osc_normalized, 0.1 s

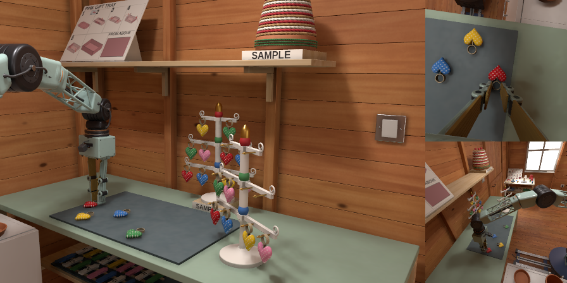R 994 455 37, -3 0 -100, -1 100 0, 26. Base. Camera 81 -736 510, 80 57 -17, 58 -81 1

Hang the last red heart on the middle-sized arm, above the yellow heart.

[0.000, 0.000, 0.025, 0.000, 0.000, 0.000, 0.87, 0.000, 0.000, 0.000]
